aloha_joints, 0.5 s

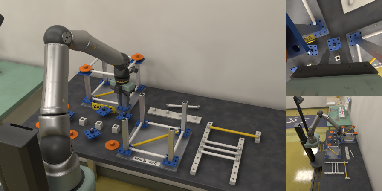R joints -25 32 -38 107 25 50 -10, 531 -37 111, 0 0 -100, -26 -97 0, 31. Torso joints 530. Base. Camera -714 -633 1032, 78 31 -54, 36 -93 -2
[-0.436, 0.553, -0.659, 1.860, 0.434, 0.875, -0.172, 0.28, 0.530, 0.000, 0.000, 0.000]

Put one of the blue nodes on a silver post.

[-0.419, 0.568, -0.641, 1.871, 0.453, 0.848, -0.191, 0.28, 0.530, 0.000, 0.000, 0.000]
